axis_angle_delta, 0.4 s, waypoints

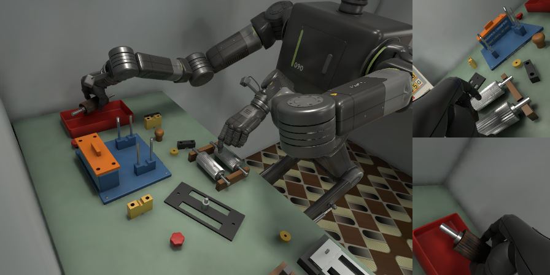R 641 -334 75, 4 -16 -99, 53 -83 15, 20, tips 15 22 124, 14 70 126, 7 46 63, -10 43 56, -22 41 51. L 317 6 73, 14 8 -99, -97 -17 -15, 44, tips 15 -6 124, 15 -87 125, 6 -43 74, -10 -40 66, -22 -39 59. Base. Camera 725 467 544, -45 -66 -60, -87 47 14

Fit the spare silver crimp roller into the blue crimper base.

right position: -0.1 0.0 -2.9; rotation: 0.47 -0.77 0.42 1.8; gripper: 0.5; thumb: 0.2 2.8 -0.9; index: 0.5 -2.9 -1.0; middle: 0.0 0.0 0.0; ring: -0.1 0.0 0.0; little: 0.0 0.0 0.0
left position: 0.0 0.0 -3.0; rotation: 0.11 0.11 -0.99 0.5; gripper: 3.4; thumb: 0.0 -0.7 0.0; index: 0.0 0.8 0.0; middle: -0.1 0.0 0.0; ring: 0.0 0.0 -0.1; little: 0.0 0.0 -0.1
